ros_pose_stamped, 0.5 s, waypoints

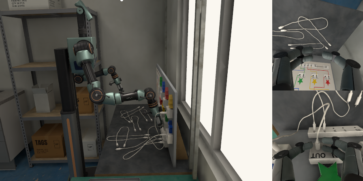R 537 -417 160, 29 -3 -96, 12 99 0, 21, tips 0 -20 130, 12 18 130, -12 18 130. L 334 262 220, 38 0 -93, 0 100 0, 21, tips 0 20 129, 12 -19 131, -12 -19 131. Base. Camera 254 -1572 740, 11 96 -27, 99 -12 -3
right_pose: {position: {x: 0.5374, y: -0.4165, z: 0.1597}, orientation: {x: 0.058, y: 0.988, z: -0.006, w: 0.145}}
right_gripper: {position: 0.0206}
right_thumb: {thumb_x: 0.0000, thumb_y: -0.0198, thumb_z: 0.1296}
right_index: {index_x: 0.0115, index_y: 0.0181, index_z: 0.1303}
right_middle: {middle_x: -0.0115, middle_y: 0.0177, middle_z: 0.1303}
left_pose: {position: {x: 0.3335, y: 0.2615, z: 0.2200}, orientation: {x: 0.000, y: 0.982, z: 0.001, w: 0.191}}
left_gripper: {position: 0.0213}
left_thumb: {thumb_x: 0.0000, thumb_y: 0.0198, thumb_z: 0.1294}
left_index: {index_x: 0.0115, index_y: -0.0186, index_z: 0.1307}
left_middle: {middle_x: -0.0115, middle_y: -0.0186, middle_z: 0.1307}
base: {forward: 0.0000, left: 0.0000, turn_left: 0.000}

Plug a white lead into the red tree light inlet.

right_pose: {position: {x: 0.5288, y: -0.4157, z: 0.1693}, orientation: {x: 0.058, y: 0.988, z: -0.007, w: 0.145}}
right_gripper: {position: 0.0223}
right_thumb: {thumb_x: 0.0000, thumb_y: -0.0206, thumb_z: 0.1295}
right_index: {index_x: 0.0115, index_y: 0.0199, index_z: 0.1301}
right_middle: {middle_x: -0.0115, middle_y: 0.0190, middle_z: 0.1303}
left_pose: {position: {x: 0.3336, y: 0.2614, z: 0.2200}, orientation: {x: 0.000, y: 0.982, z: 0.000, w: 0.191}}
left_gripper: {position: 0.0215}
left_thumb: {thumb_x: 0.0000, thumb_y: 0.0198, thumb_z: 0.1291}
left_index: {index_x: 0.0115, index_y: -0.0193, index_z: 0.1307}
left_middle: {middle_x: -0.0115, middle_y: -0.0193, middle_z: 0.1307}
